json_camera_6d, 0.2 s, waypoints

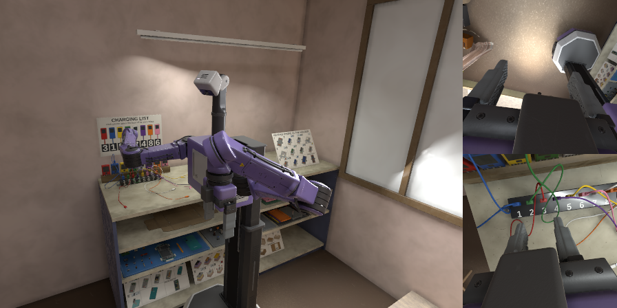R -631 56 1736, -17 80 58, 84 -19 51, 42. L -35 187 742, -4 95 30, -53 -27 80, 94. Base. Camera 753, 4 -95 -30
{"right": {"position": [-0.631, 0.056, 1.736], "rotation": [-0.522, -0.570, 0.635, 0.836, -0.194, 0.513], "gripper": 0.042}, "left": {"position": [-0.035, 0.187, 0.742], "rotation": [-0.848, 0.131, -0.514, -0.529, -0.274, 0.803], "gripper": 0.094}, "base": [0.000, 0.000, 0.000]}

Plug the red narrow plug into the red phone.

{"right": {"position": [-0.620, 0.096, 1.674], "rotation": [-0.599, -0.292, 0.745, 0.800, -0.252, 0.545], "gripper": 0.042}, "left": {"position": [-0.035, 0.187, 0.742], "rotation": [-0.848, 0.131, -0.514, -0.529, -0.275, 0.803], "gripper": 0.094}, "base": [0.000, 0.000, 0.000]}
